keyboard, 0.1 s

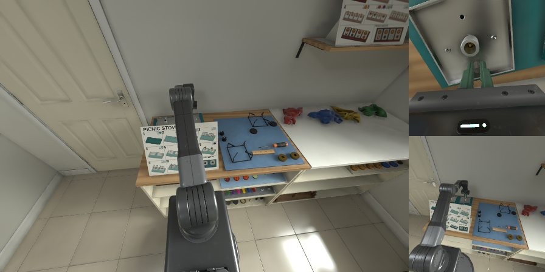R -114 683 898, -3 100 1, -100 -3 -2, 11. Base. Head -6 46. Camera 758, 0 72 69, 100 0 0

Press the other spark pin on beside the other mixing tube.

> x11
